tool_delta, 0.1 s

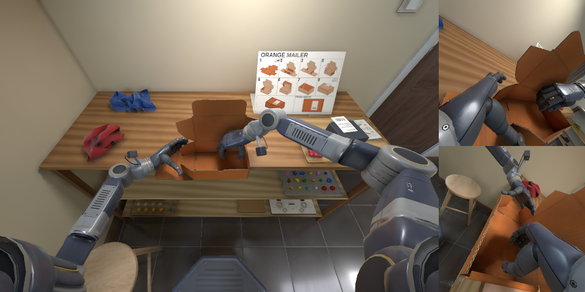R 48 557 406, -1 100 3, -99 -2 15, 45, tips 15 17 124, 21 77 126, 4 76 125, -12 77 122, -28 80 109. L -131 557 407, 97 24 -1, -1 0 -100, 96, tips 15 36 107, 21 -130 107, 4 -130 109, -13 -131 104, -30 -124 85. Base. Head 0 50. Camera 1411, 0 77 64, 100 0 0

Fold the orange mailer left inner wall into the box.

R501500534500499500501t499500500i500500500m500500500r500500500l500499500 L500502500501500500500t500500500i500501501m500500501r500500500l500499499 B500500500
